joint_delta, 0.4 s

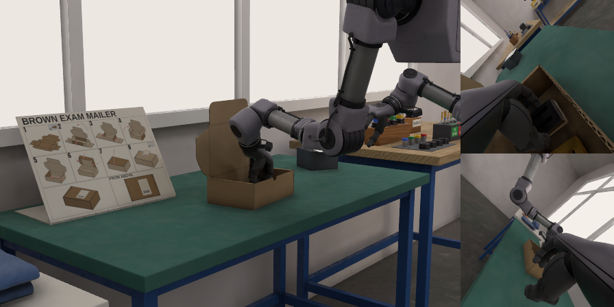R joints -3 24 121 83 -84 -69, 383 -162 961, 17 42 -89, -3 91 42, 42, tips 15 19 125, 23 75 126, 5 76 126, -13 75 122, -34 76 109. L joints 15 -5 88 28 -82 -72, 519 151 836, 14 5 -99, -34 94 0, 48, tips 15 -15 124, 23 -78 126, 5 -78 126, -13 -73 121, -33 -70 110. Torso joints 529. Base. Camera -847 1288 1221, 79 -59 -16, -60 -80 0

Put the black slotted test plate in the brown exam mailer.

R500500500500500500501t500500500i500500500m500500500r500500500l500500500 L500500499499499501514t500507500i501493500m500493500r499488501l498490500 B500500500
